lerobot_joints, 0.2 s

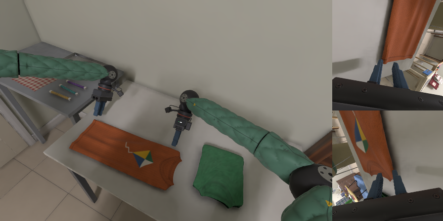R joints 84 26 -98 83 -60 100 -32, 735 -54 51, -65 0 -76, 76 -1 -65, 24. L joints 96 47 -116 86 119 -101 -55, 735 365 51, -65 0 -76, -76 0 65, 24. Torso joints 587. Base. Camera 287 -124 711, 67 20 -71, 36 -93 9
{"right_j1.pos": 84.0, "right_j2.pos": 26.4, "right_j3.pos": -98.2, "right_j4.pos": 83.5, "right_j5.pos": -60.5, "right_j6.pos": 100.4, "right_j7.pos": -32.0, "right_grip.pos": 22, "left_j1.pos": 95.7, "left_j2.pos": 46.8, "left_j3.pos": -116.0, "left_j4.pos": 85.8, "left_j5.pos": 118.9, "left_j6.pos": -101.2, "left_j7.pos": -55.0, "left_grip.pos": 22, "t1.pos": 587.1, "forward.pos": 0.0, "left.pos": 0.0, "turn_left.pos": 0.0}

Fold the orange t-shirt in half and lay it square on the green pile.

{"right_j1.pos": 85.6, "right_j2.pos": 27.0, "right_j3.pos": -97.7, "right_j4.pos": 84.8, "right_j5.pos": -62.5, "right_j6.pos": 99.2, "right_j7.pos": -31.4, "right_grip.pos": 29, "left_j1.pos": 97.0, "left_j2.pos": 47.9, "left_j3.pos": -114.9, "left_j4.pos": 87.3, "left_j5.pos": 117.4, "left_j6.pos": -99.5, "left_j7.pos": -54.0, "left_grip.pos": 29, "t1.pos": 587.2, "forward.pos": 0.1, "left.pos": 0.0, "turn_left.pos": 0.0}
